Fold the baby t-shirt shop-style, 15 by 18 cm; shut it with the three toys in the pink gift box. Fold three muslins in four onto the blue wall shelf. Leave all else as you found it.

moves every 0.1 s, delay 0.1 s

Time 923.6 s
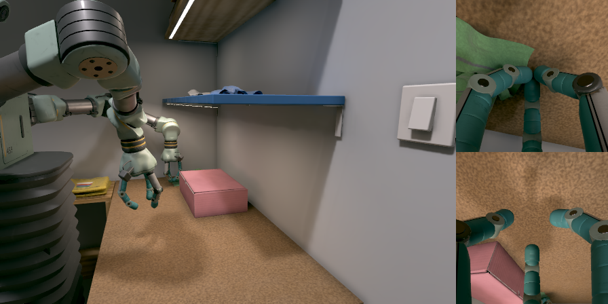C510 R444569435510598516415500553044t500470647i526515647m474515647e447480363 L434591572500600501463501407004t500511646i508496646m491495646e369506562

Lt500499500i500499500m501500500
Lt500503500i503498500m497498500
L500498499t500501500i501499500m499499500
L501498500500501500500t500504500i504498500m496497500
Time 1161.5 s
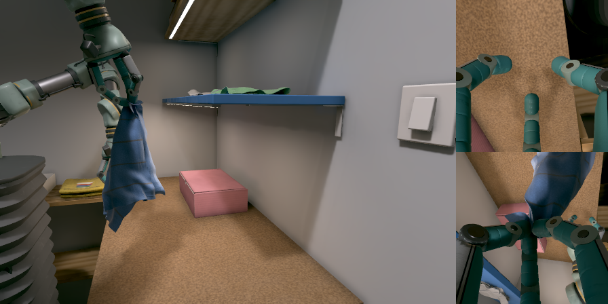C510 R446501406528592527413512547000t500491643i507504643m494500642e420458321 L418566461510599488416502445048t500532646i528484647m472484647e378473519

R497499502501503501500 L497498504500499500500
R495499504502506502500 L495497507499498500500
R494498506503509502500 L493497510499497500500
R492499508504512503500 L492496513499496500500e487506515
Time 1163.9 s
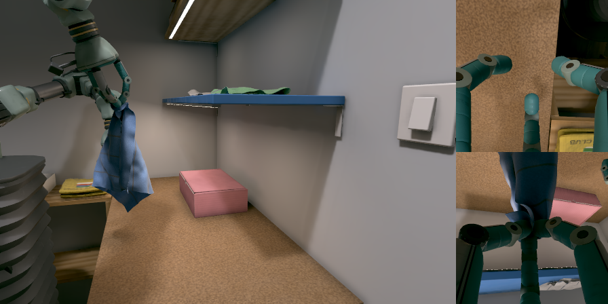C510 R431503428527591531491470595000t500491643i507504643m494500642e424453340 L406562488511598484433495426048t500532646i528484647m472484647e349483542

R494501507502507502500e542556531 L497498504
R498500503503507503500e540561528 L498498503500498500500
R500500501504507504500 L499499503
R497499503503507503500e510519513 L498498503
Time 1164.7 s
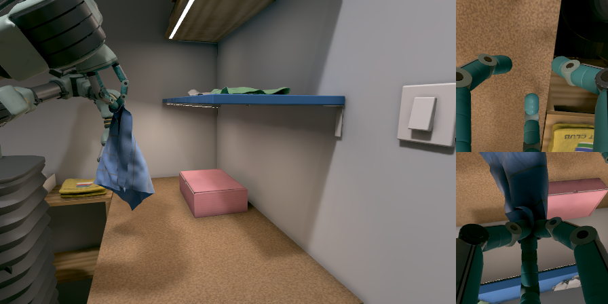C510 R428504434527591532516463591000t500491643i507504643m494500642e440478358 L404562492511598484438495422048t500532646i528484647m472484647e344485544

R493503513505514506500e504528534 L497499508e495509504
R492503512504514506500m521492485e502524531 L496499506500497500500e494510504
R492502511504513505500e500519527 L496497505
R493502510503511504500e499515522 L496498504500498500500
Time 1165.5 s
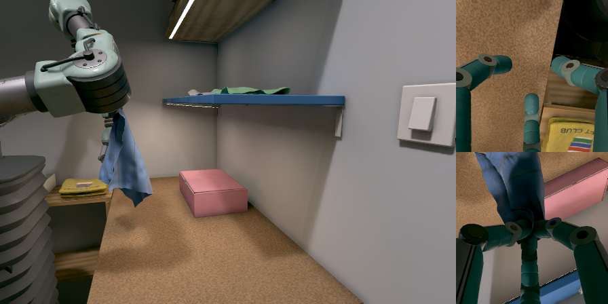C510 R423506444525591533547458578000t500491643i506504643m494500642e441493378 L402562498511598484442494419048t500532646i528484647m472484647e339488546

hold
hold
Rt500515491i478486483
Ri478486482
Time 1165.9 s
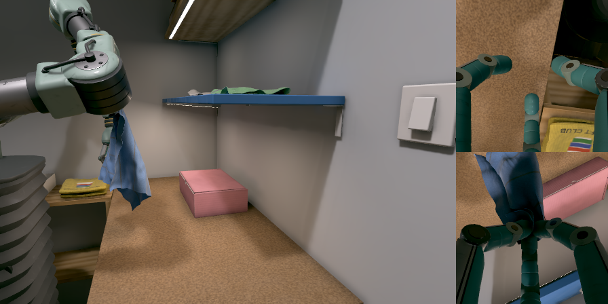C510 R423506444525591534547458578000t500492643i506505644m494500642e441493378 L402561498511598485442494419048t500532646i528484647m472484647e339488546

hold
R499499497m522491484 L500498498
hold
hold
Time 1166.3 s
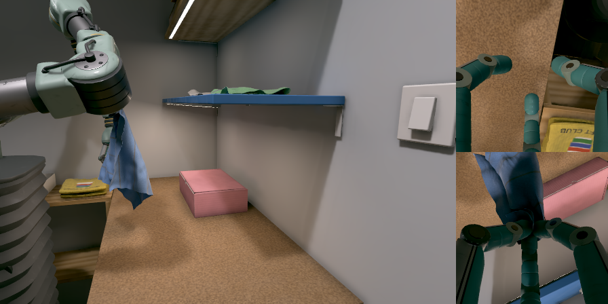C510 R423506444525591533547458578000t500491643i506505644m494500642e441493378 L402561498511598484442494419048t500532646i528484647m472484647e339488546

hold
hold
hold
hold
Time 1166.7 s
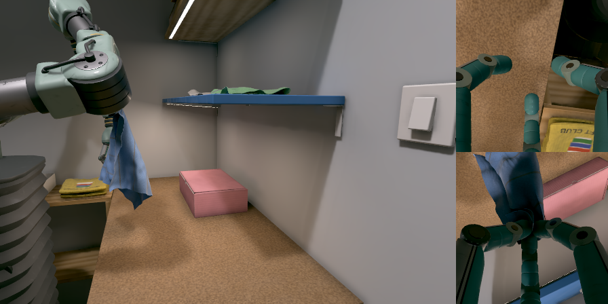C510 R423506443525591534547458578000t500491643i506505644m494500642e442494378 L402561498511598484442494419048t500532646i528484647m472484647e339488546

hold
hold
hold
hold
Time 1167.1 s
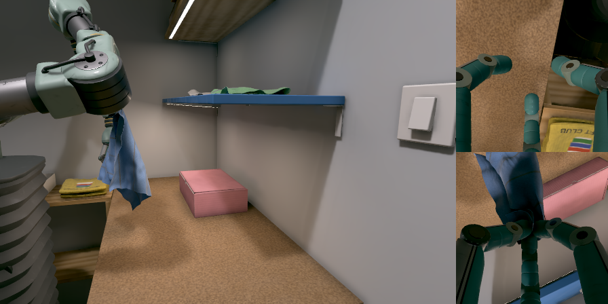C510 R423506443525591533547458578000t500491643i506505644m494500642e442494378 L402561498511598484442494419048t500532646i528484647m472484647e339488546

hold
hold
hold
hold
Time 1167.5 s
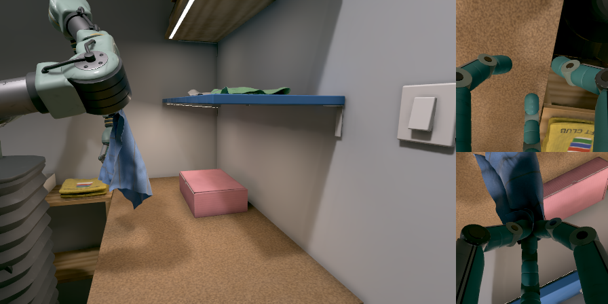C510 R423506443525591533547458578000t500491643i506505644m494500642e442494378 L402561498511598484442494419048t500532646i528484647m472484647e339488546

hold
hold
hold
hold
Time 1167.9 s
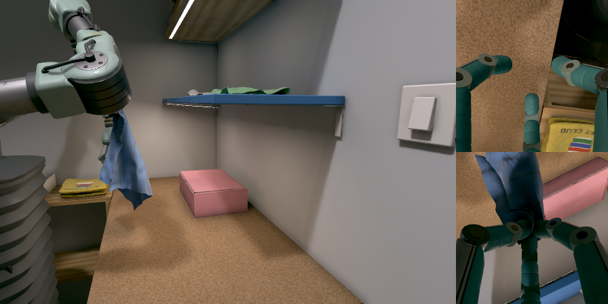C510 R423506443525591533547458578000t500491643i506505644m494500642e442494378 L402561498511598484442494419048t500532646i528484647m472484647e339488546

hold
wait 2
R501501498
R502503498
R505508496499500500500
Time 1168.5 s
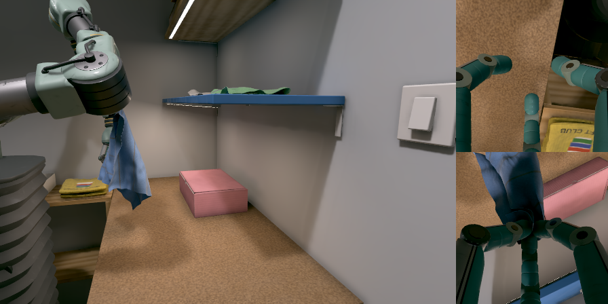C510 R424507443525591534547458578000t500491643i506505644m494500642e442494378 L402561498511598484442494419048t500532646i528484647m472484647e339488546

R507512495499499499500
R510516494499499499500
R511518494499499499500
R512518493498499499500e504514488
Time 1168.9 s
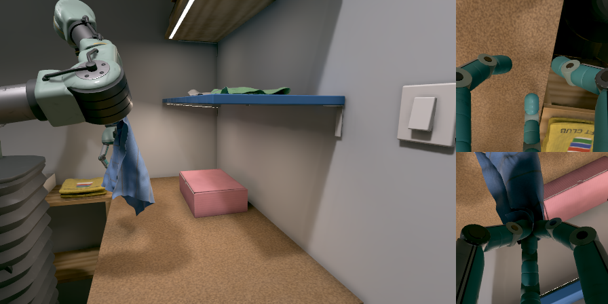C510 R427512442525591533546459579000t500491643i506505644m494500642e443498376 L402561498511598484442494419048t500532646i528484647m472484647e339488546

R512518493498498499500e504513486
R513517493498498499500e504513485
R513517492498498499500e504513484
R513517492498498499500e503510484
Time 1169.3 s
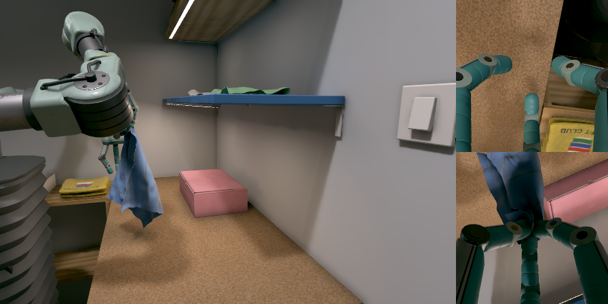C510 R432519440526592531544461581000t500491643i506505644m494500642e444503371 L402561498511598484442494419048t500532646i528484647m472484647e339488546

R514516491498498499500e503512484
R515516491498498499500
R515515491498498498500
R515515490497498498500
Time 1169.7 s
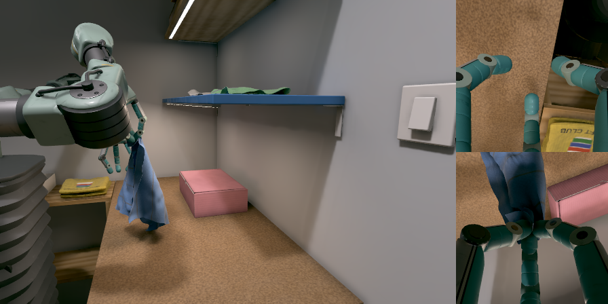C510 R438526437526592529541462583000t500491643i506505644m494500642e445507365 L402561498511598484442494419048t500532646i528484647m472484647e339488546

R515514490497498499500
R516514490497498499500
R516514489497498498500
R515514489497497498500
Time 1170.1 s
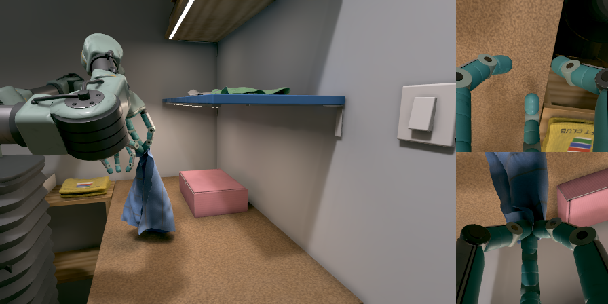C510 R445533433527593525538465586000t500491643i506505644m494500642e446511359 L402561498511598484442494419048t500532646i528484647m472484647e339488546

R515515489497497498500
R515515490497496499500
R515515490497496498500
R514515489497495498500
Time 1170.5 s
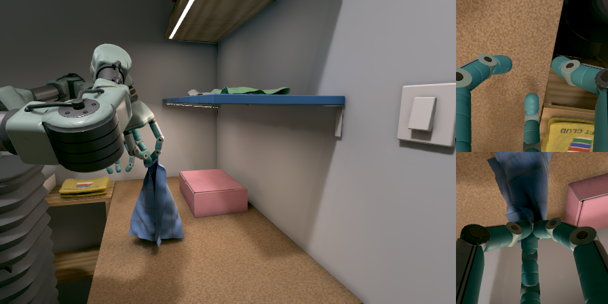C510 R450538430528593523534468589000t500491643i506505644m494500642e446514355 L402561498511598484442494419048t500532646i528484647m472484647e339488546

R513516489497495498500
R513516489496494498500
R513516490496493498500
R514515490496493498500
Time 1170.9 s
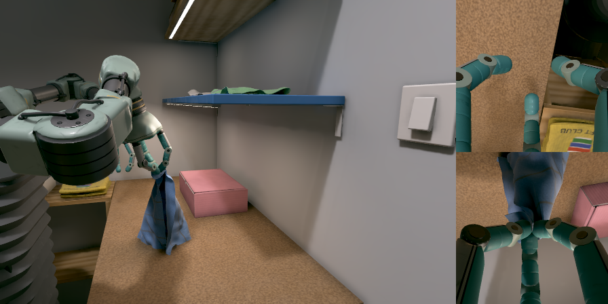C510 R456545426529594521526472592000t500491643i506505644m494500642e445518350 L402561498511598484442494419048t500532646i528484647m472484647e339488546

R514516490496493498500
R513516489495492498500
R513517489495492498500
R513516489496491498500e499500490
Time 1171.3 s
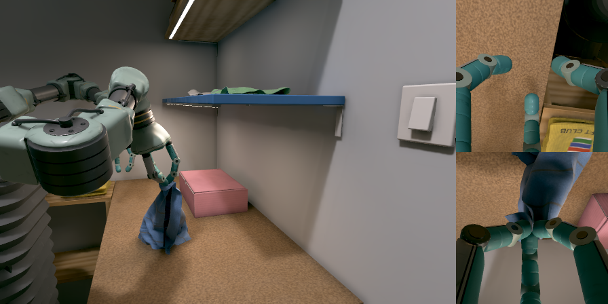C510 R461552422529594518516477596000t500492643i506505644m494500642e445520346 L402561498511598484442494419048t500532646i528484647m472484647e339488546

R513516489496491499500
R513516489496491499500
R513516489496491499500
R512516489495491498500e498503491
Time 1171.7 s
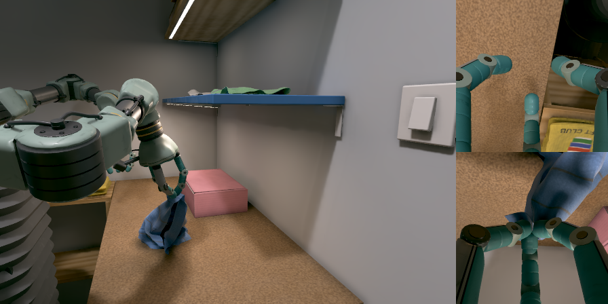C510 R466559419528595516504482598000t500492643i506505644m494500642e444521342 L402561498511598485442494419048t500532646i528484647m472484647e339489546

R512516489495491498500e499497493
R512516490496490498500
R512517489496490499500
R512517489496489499500
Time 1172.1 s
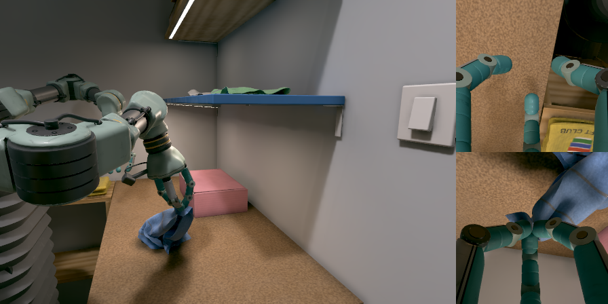C510 R472565415528595514491488599000t500492643i506505644m494500642e443521339 L402561498511598485442494419048t500532646i528484647m472484647e339488546

R512517489495489499500
R512517488495489499500
R512517488495489499500i477486482
R513516489496488499500
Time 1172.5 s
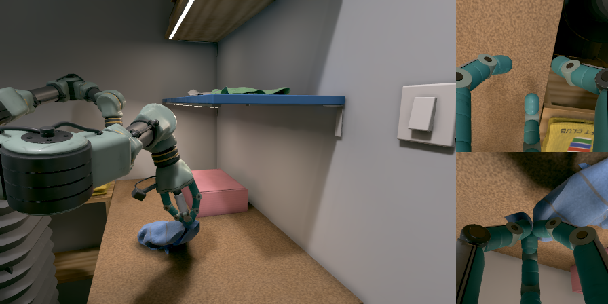C510 R476572411527596511477495597000t500491643i506505644m494500643e443523336 L402561498511598485442494419048t500532646i528484647m472484647e339488546

R512516489495488499500
R513515488495489499500
R513515488495489499500
R514515488496489500500
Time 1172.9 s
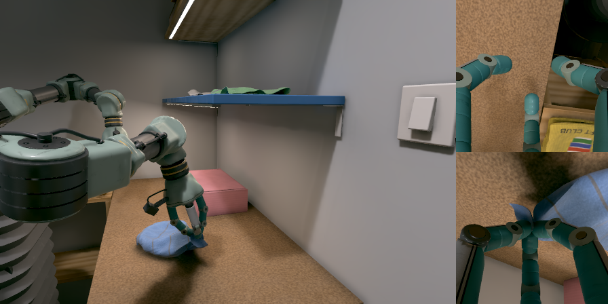C510 R482579406526596509462501593000t500491643i504505643m495500642e442525335 L402561498511598485442494419048t500532646i528484647m472484647e339488546

R514514488496489501500t500516491
R514513488495490502500
R514513488495490501500
R513512489496490502500t500516490
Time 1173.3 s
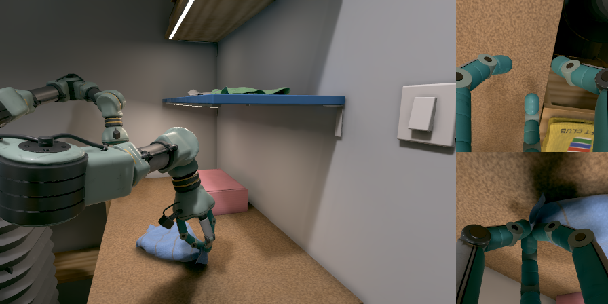C510 R487585402523597507449506586000t500491644i503506643m494500642e442526334 L402561497511598485442494419048t500532646i528484647m472484647e339488546

R512510490497491502500
R508507492497494501500
R505504495498496500500
hold
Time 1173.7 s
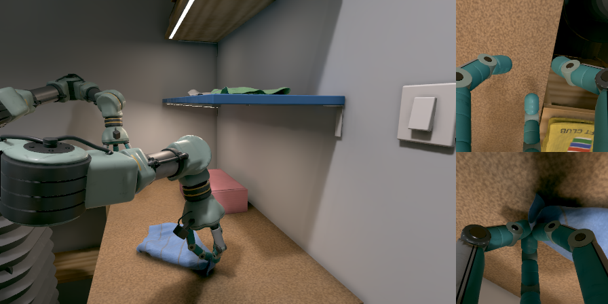C510 R492589398521598505440509579000t500491644i503506643m494500642e442527336 L402561497511598485442494419048t500532646i528484647m472484647e339488546

R500499499
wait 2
L501499495
L503500490500501500500
L506501482501504500500
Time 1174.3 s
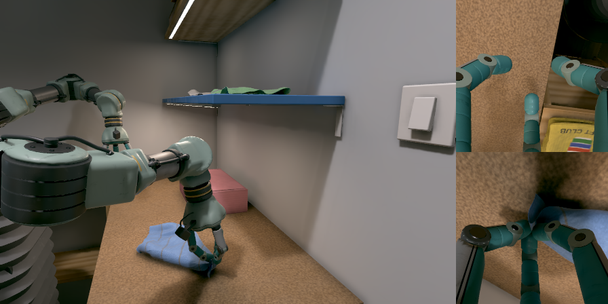C510 R492589398521598505439509579000t500491644i503506643m494500642e442527336 L402561497511598485442494419048t500532646i528484647m472484647e339488546

L509502474501506499500
L512502466502507499500
L515503461502508499500
L516504460502508499500
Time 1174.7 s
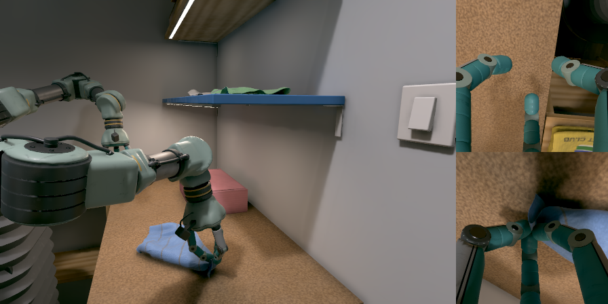C510 R492589398521598505439509579000t500491644i503506643m494500642e442527336 L406562488511598485437495423048t500532646i528484647m472484647e349487543

L516505459501508499500
L515505460501508499500e543497476
L515505460502509499500e543496473
L516505460502509498500e542498470
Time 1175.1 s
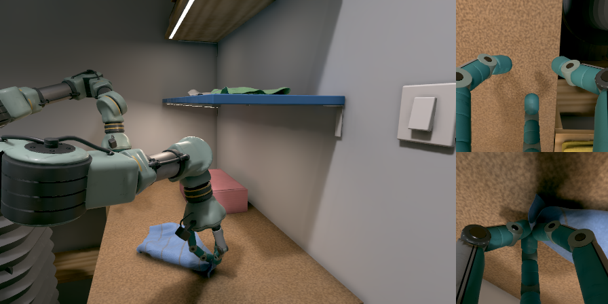C510 R492589398521598505439509579000t500491644i503506643m494500642e442527336 L412565473510599486429497430048t500532646i528484647m472484647e366485535

L516506460502509498500e540501469
L516506461501509499500e537502468
L516506461502509499500
L516507462502508499500
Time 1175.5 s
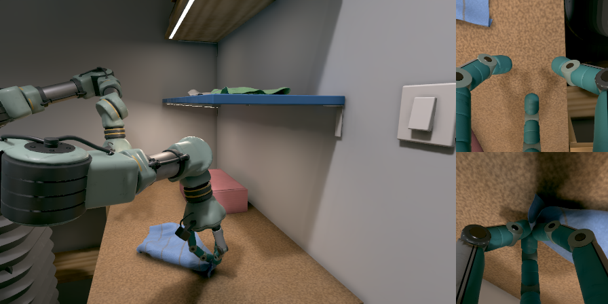C510 R492590398521598505439509579000t500491644i503506643m494500642e442527336 L418567458510599488421500439048t500532646i528484647m472484647e381484523

L516507461502508499500
L517508462502509499500
L517508462502509499500
L517508462502509500500
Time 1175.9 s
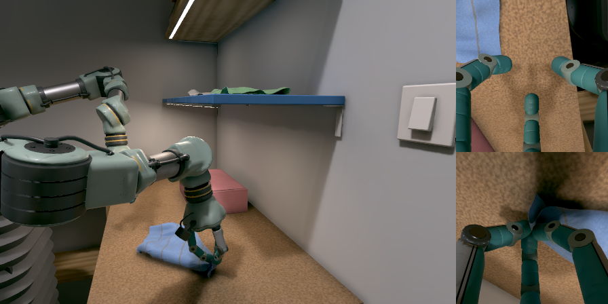C510 R492590398521598505439509579000t500491644i503506643m494500642e442527336 L425570443509599490414503448048t500532646i528484647m472484647e393485508

L517509462502509500500
L517509462502509500500
L516510463502508500500
L515508466502508500500
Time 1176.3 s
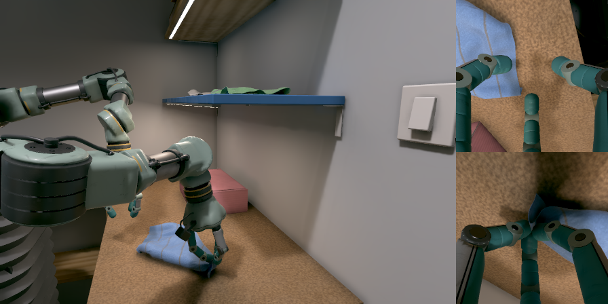C510 R492590398521598505439509579000t500491644i503506643m494500642e442527336 L432574428508599492409504459048t500532646i528484647m472484647e403488493

L513507471502507500500
L509505479501505500500
L506503487501503499500
L502501495
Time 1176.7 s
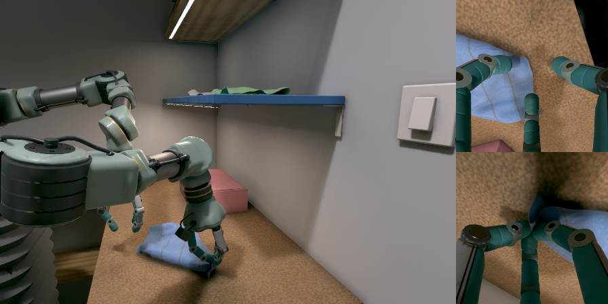C510 R492590398521598505439509579000t500491644i503506643m494500642e442527336 L438578416506600494405504468048t500532646i528484647m472484647e408491480

hold
hold
hold
hold
hold
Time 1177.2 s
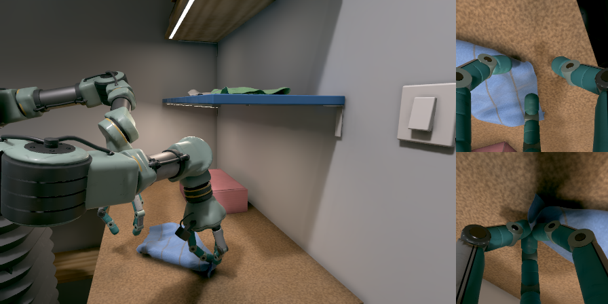C510 R492589398521598505439509579000t500491644i503506643m494500642e442527336 L438578415507600494405505469048t500532646i528484647m472484647e408492478

L498498502
hold
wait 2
R499499500 L499499502
R499500500i481485484m521491485 L498499505500501500500
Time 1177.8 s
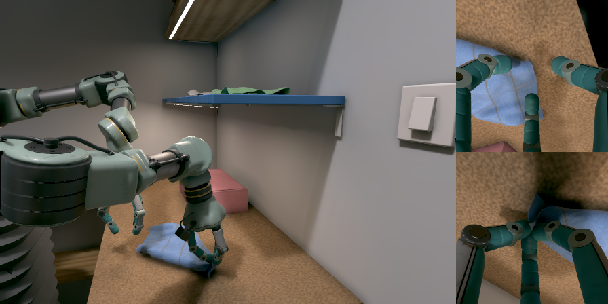C510 R492590398521598505439509579000t500491644i503506643m494500642e442527336 L438578415507600494405505469048t500532646i528484647m472484647e408492478

R498501500t500514491i483486485m520492486 L498498510500502500500
R498502501t500513492i483487486m519493487 L497498514500503500500
R498503501t500510495i489490491m514496492 L497498518500504500500
R499503501t500501500i501497499m502503500 L497498520500505500500
